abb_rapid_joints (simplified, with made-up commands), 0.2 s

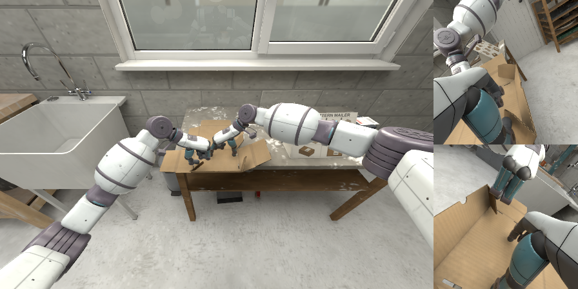R joints 104 34 -89 82 107 -55 -53, 769 -30 791, 0 0 -100, -1 100 0, 67, tips 21 -1 154, 21 118 155, 8 54 91. L joints 63 31 -30 104 76 -79 -39, 680 59 833, 3 -16 -99, -17 97 -17, 0, tips 24 -30 133, 30 -52 80, 7 -50 80. Torso joints 404. Base. Head 0 43. Camera 227 0 1361, 73 0 -68, 0 -100 0
T_ROB_R: MoveAbsJ [104.0,33.8,-89.0,81.6,107.5,-55.0,-53.3], v10, fine, tool0;
T_ROB_R: g_MoveTo 67.0;
T_ROB_R: Set_thumb [20.7,-1.2,153.9];
T_ROB_R: Set_index [21.2,118.2,155.2];
T_ROB_R: Set_middle [8.4,54.1,91.0];
T_ROB_L: MoveAbsJ [62.6,30.6,-30.4,104.1,75.6,-78.9,-38.7], v10, fine, tool0;
T_ROB_L: g_MoveTo 0.2;
T_ROB_L: Set_thumb [24.3,-30.3,133.1];
T_ROB_L: Set_index [29.7,-52.1,79.7];
T_ROB_L: Set_middle [7.4,-49.6,79.7];
Set_torso [404.5];
Set_base [0.0,0.0,0.0];
Set_head [0.0,43.0];

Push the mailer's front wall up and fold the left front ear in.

T_ROB_R: MoveAbsJ [103.3,33.6,-89.3,80.9,107.3,-54.8,-54.0], v40, fine, tool0;
T_ROB_R: g_MoveTo 69.7;
T_ROB_R: Set_thumb [21.6,-3.1,153.6];
T_ROB_R: Set_index [21.8,120.1,154.9];
T_ROB_R: Set_middle [8.5,54.1,90.7];
T_ROB_L: MoveAbsJ [62.9,32.0,-29.1,102.7,77.7,-79.6,-40.7], v150, fine, tool0;
T_ROB_L: g_MoveTo 0.0;
T_ROB_L: Set_thumb [24.2,-30.3,133.9];
T_ROB_L: Set_index [29.5,-51.6,79.7];
Set_base [0.1,0.1,0.0];
